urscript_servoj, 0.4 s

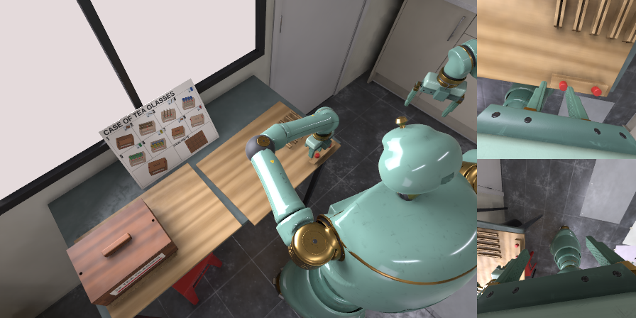R joints 140 78 -97 122 -124 147 -143, 341 -364 316, 1 1 -100, -74 -67 -1, 110. L joints 101 5 -102 90 121 -94 130, 445 -40 86, 0 0 -100, 31 -95 0, 38. Torso joints 302. Base. Camera -36 443 1066, 50 -15 -85, -37 -93 -5
servoj([2.4455, 1.3571, -1.6989, 2.1239, -2.1600, 2.5728, -2.5004]) # right
rq_move(0) # right
servoj([1.7676, 0.0912, -1.7727, 1.5713, 2.1071, -1.6351, 2.2710]) # left
rq_move(168) # left
set_torso([0.302])
set_base([0.000, 0.000, 0.0000])

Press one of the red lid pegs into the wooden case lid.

servoj([2.4476, 1.3615, -1.7006, 2.1243, -2.1632, 2.5755, -2.5062]) # right
servoj([1.7686, 0.0884, -1.7731, 1.5703, 2.1076, -1.6356, 2.2733]) # left
set_base([-0.002, -0.015, -0.0206])
